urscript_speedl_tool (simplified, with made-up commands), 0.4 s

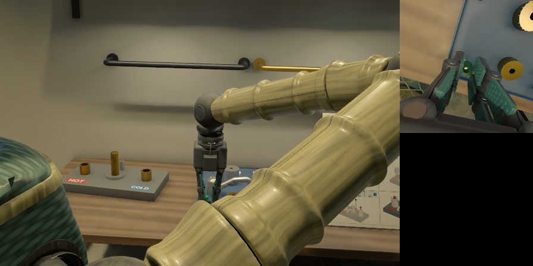R 33 466 919, 0 100 0, 100 0 -2, 17. Base. Camera 536, 1 30 95, 100 -2 0

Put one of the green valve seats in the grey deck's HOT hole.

speedl(in_tool([0.098, -0.205, -0.034, 0.00, 0.00, 0.00]), a=5)
rq_move(255)
set_base([0.000, 0.000, 0.000])
